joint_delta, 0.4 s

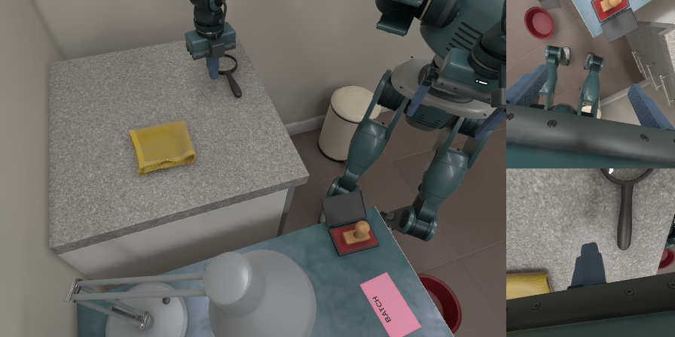R joints 68 105 -72 98 -85 85 -60, 294 -585 946, 1 0 -100, -81 59 -1, 0. L joints 112 5 -85 95 -67 95 -88, 347 -60 1089, 0 0 -100, 0 -100 0, 110. Torso joints 372. Camera 865 -211 1516, -51 -22 -83, -44 90 3

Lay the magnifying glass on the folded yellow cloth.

R493549478538512470514531
